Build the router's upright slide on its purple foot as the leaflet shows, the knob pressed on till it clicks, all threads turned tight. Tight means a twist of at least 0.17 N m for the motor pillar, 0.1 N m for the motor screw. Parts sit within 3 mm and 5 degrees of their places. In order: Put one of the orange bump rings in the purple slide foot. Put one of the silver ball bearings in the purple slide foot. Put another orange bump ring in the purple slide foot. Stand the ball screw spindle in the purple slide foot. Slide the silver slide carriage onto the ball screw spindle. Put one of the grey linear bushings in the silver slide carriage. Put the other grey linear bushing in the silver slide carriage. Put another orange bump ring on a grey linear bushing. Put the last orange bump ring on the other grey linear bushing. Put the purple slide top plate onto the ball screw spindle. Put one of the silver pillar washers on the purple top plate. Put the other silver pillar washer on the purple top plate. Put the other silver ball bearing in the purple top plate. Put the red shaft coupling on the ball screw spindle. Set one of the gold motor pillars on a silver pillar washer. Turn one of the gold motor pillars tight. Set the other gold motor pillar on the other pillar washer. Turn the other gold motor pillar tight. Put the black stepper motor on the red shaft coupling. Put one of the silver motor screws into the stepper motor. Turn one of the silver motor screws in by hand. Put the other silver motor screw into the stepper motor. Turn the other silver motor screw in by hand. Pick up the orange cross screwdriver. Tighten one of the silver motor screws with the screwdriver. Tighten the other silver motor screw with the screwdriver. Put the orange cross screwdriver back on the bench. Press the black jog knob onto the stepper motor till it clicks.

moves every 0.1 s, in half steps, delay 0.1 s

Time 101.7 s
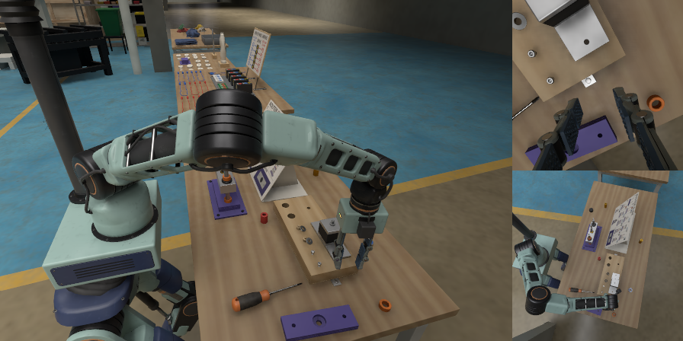C532 R565646376499600500600501499044e492538342

R587532446
R582536447
R563538462
R541534475
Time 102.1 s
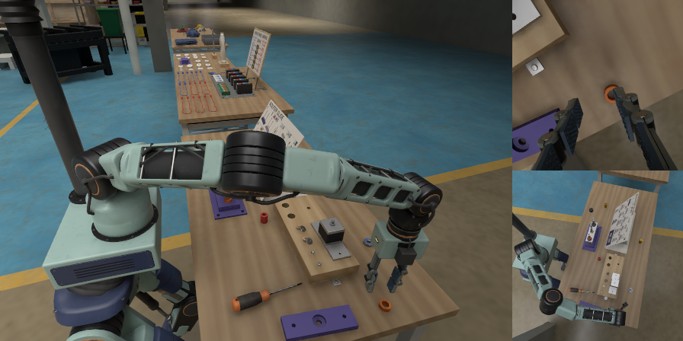C532 R582653364499600500600501499044e501553345

R520520488
hold
hold
R501500503
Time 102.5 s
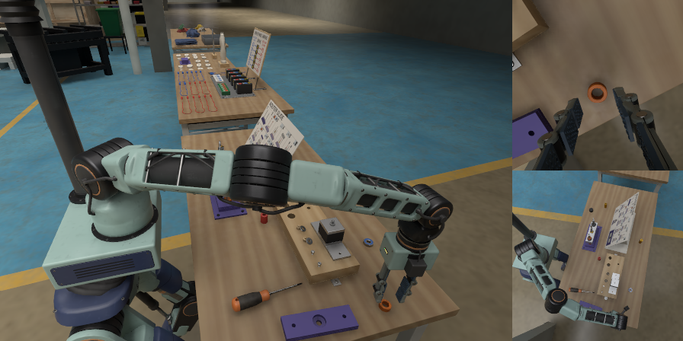C532 R586656361500600500600500499044e504560347

hold
hold
R501520503
R501538503
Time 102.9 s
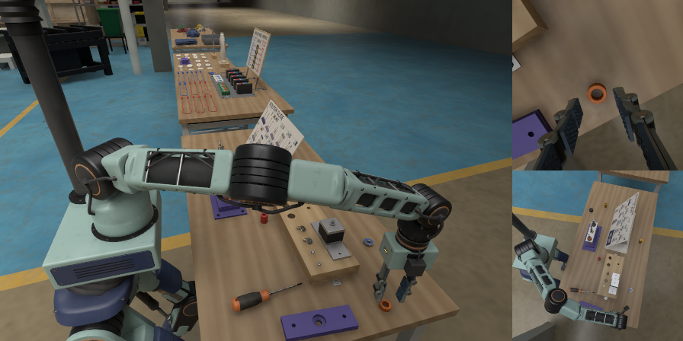C532 R586657361501600500600499499044e504559347

R499546502e507532499
R500534500500500500500
R500518500
R502504501
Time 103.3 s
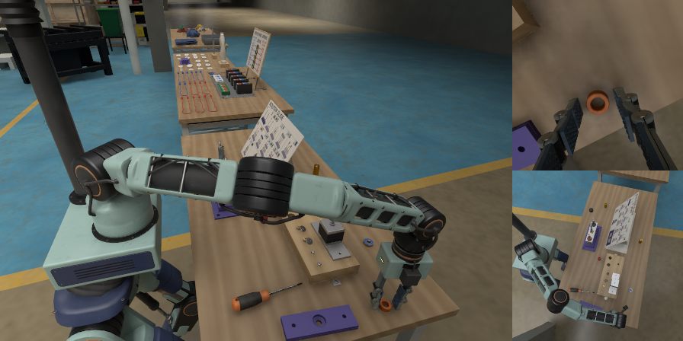C532 R586665362500600500600500499044e505565348

hold
R500502500500500500471
hold
R500500500
hold
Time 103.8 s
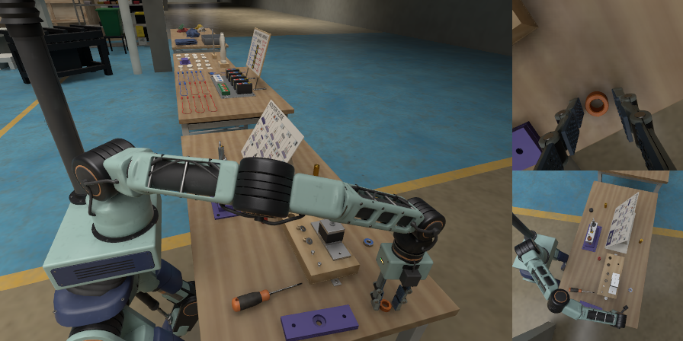C532 R586666362500600500600500499037e505565348

hold
hold
hold
hold
R499478502
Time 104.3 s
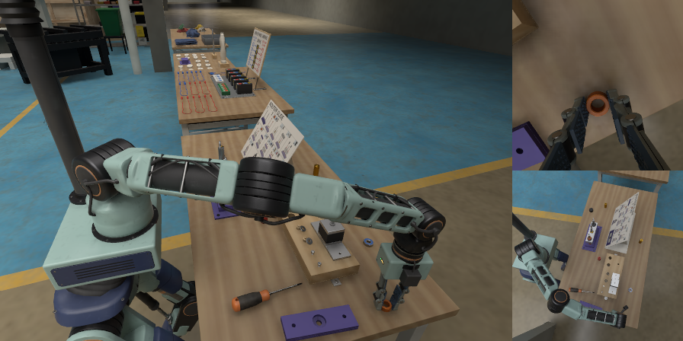C532 R586665362500600500600500499028e505565348

R495452504
R487430516
R475424529
R460420544e475430491
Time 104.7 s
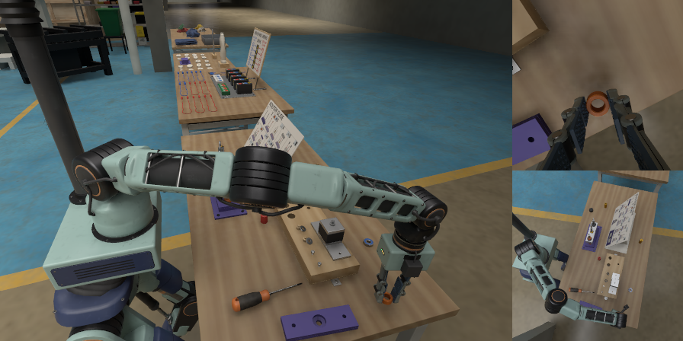C532 R585657363501600500600499499028e503559347

R449424554
R441432565
R437440572
R435446576
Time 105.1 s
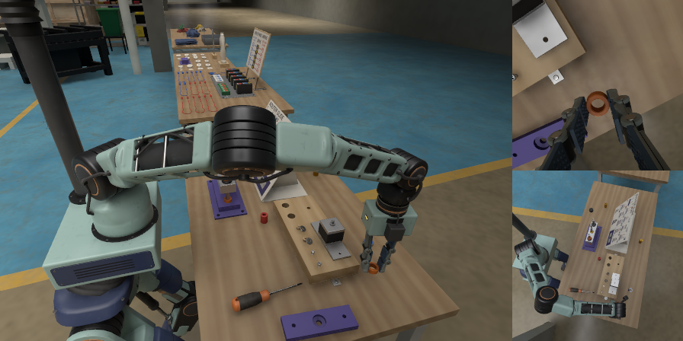C532 R575641375501600500600499499028e497542346

R432450577e473446512
R430454578
R430458576
R430460580
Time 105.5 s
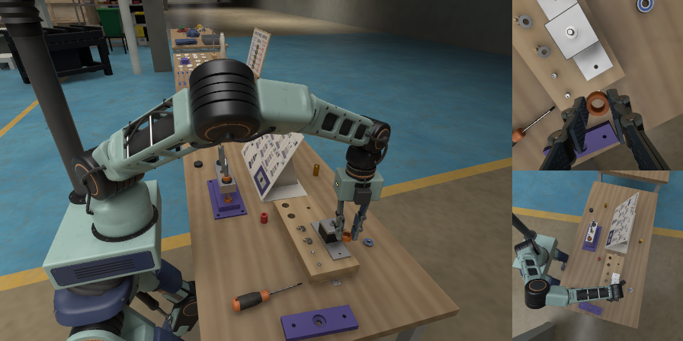C532 R561630391501600499600499499028e490529349

R429464582
R429466582e480462528
R429468582e483468527
R428468581
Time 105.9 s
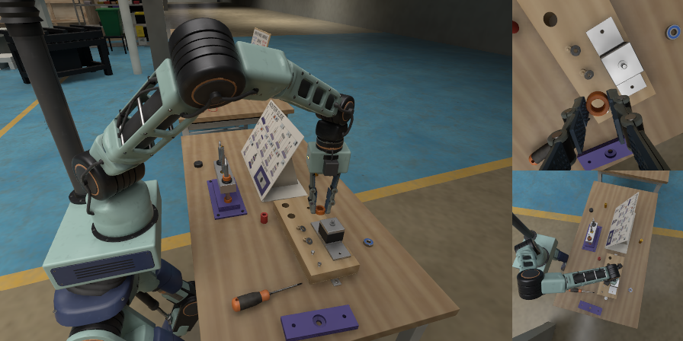C532 R546622409501600500600499499028e484518355

R428470581
R427472583
R429474582
R429474582e488480539
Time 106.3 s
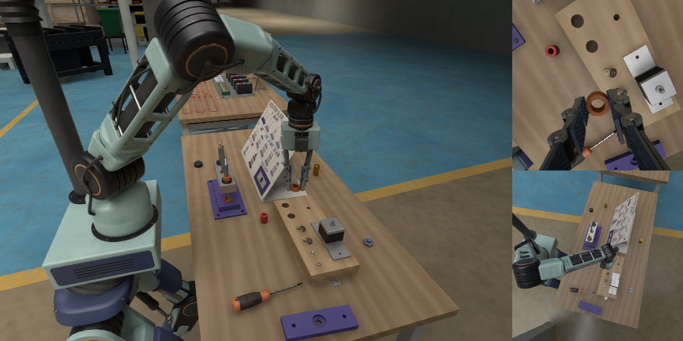C532 R530615427501600500600499499028e480511364

R428474581e488484539
R428474581e488484542
R427476583e490486547
R427478583e492488548
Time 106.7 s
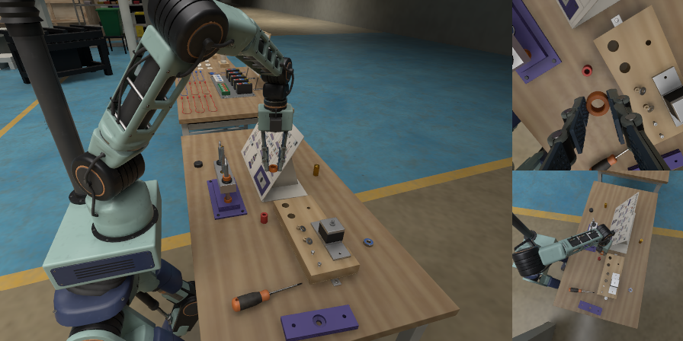C532 R516610443501600500600499499028e476506373

R427480583e492492551
R427480583e494494552
R428482581e496498553
R429484582502500501500
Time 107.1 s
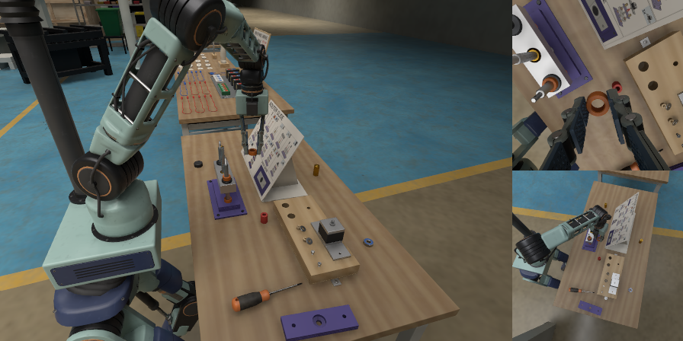C532 R498605463500600500600500499028e475504385

R427488583
R426492585
R427498583
R432508577e504520566
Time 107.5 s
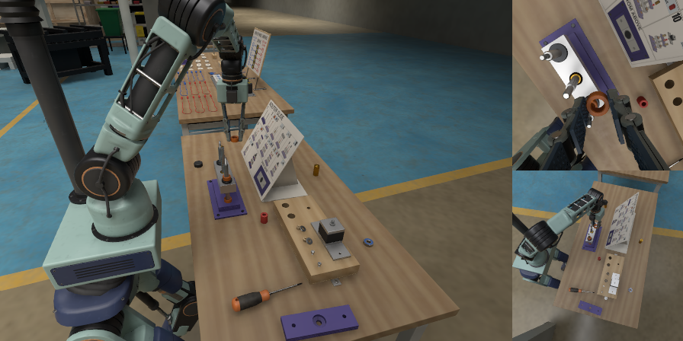C532 R483602481500600500600500499028e474505399

R440518567
R458530547
R476534528
R491524511
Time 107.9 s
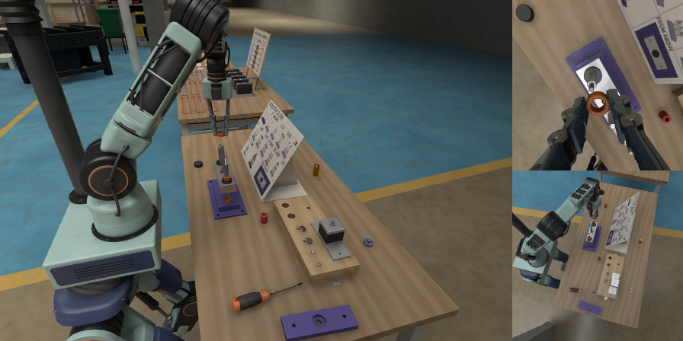C532 R470606496500600500600500499028e474509412

hold
hold
hold
hold
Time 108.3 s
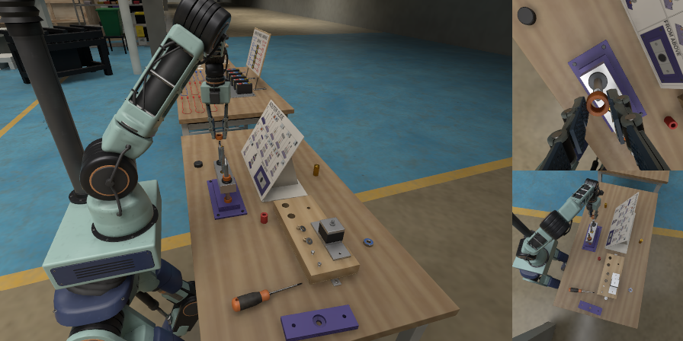C532 R469609497500600500600500499028e475511414

hold
R500522500
R500542500
R500546500
R501536498
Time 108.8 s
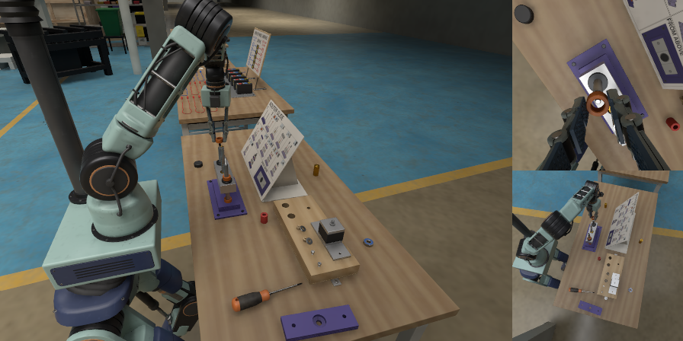C532 R469613497500600500600500499028e476512416

R498534499
R500536500
R502552501e516524516
R500566500e521530521
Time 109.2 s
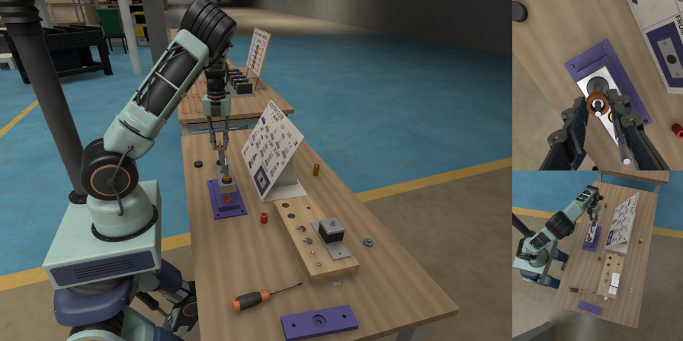C532 R469621497500600500600500499028e477514418

R500558500
R500538500
R500518500
hold
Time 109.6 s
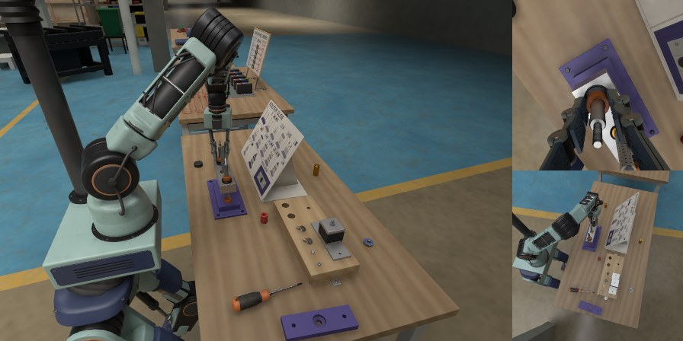C532 R469633497500600500600500499028e480520422

hold
R500500500500500500512
hold
hold
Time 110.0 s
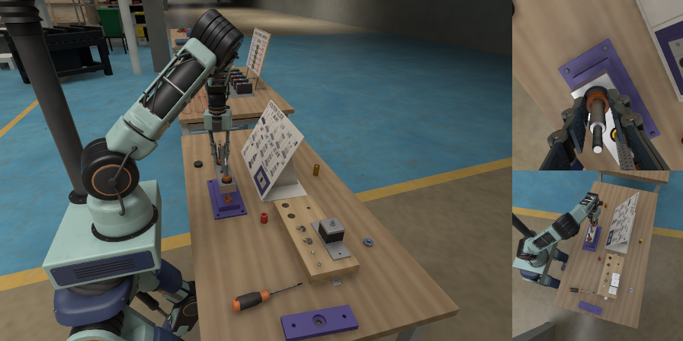C532 R469634497500600500600500499030e480520422

hold
hold
hold
R500478500
R501452498500502500500
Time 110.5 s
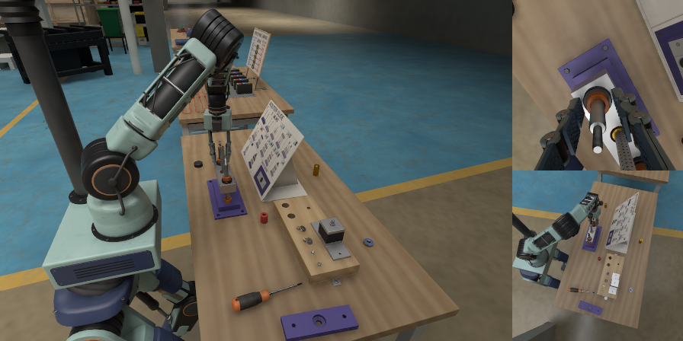C532 R469634497500600500600500499040e480520422

R503432495500506500500
R505422491500510500500
R508418486500512500500e480466462
R510418478499514502500e482468458
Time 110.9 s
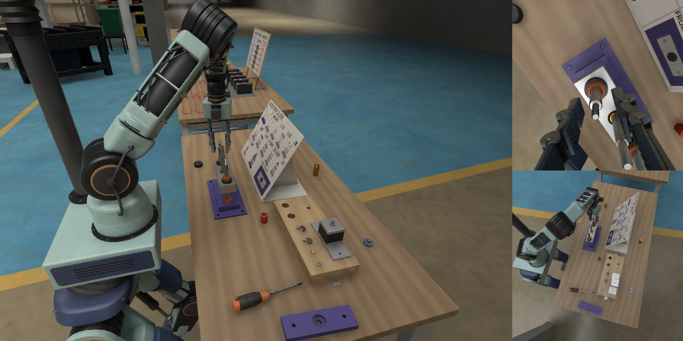C532 R470620496500600501600500495040e477513417

R516424468499514502500e478464453
R521432459498514499500e474464449
R527444447498514499500
R532454438499516502534
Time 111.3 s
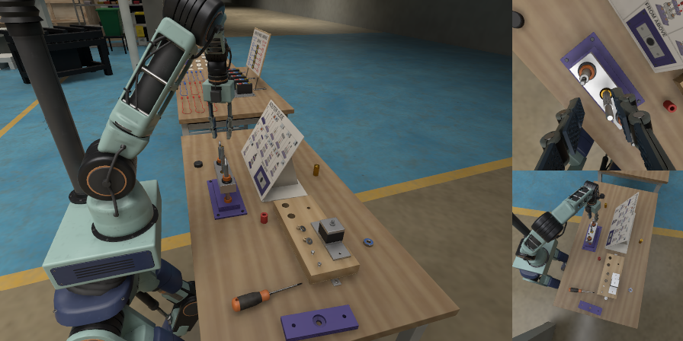C532 R472605491500600501599500486040e472505406

R536468426499518502500
R539482421497518501500
R543494414497520501500
R548506410498524499500e462478445
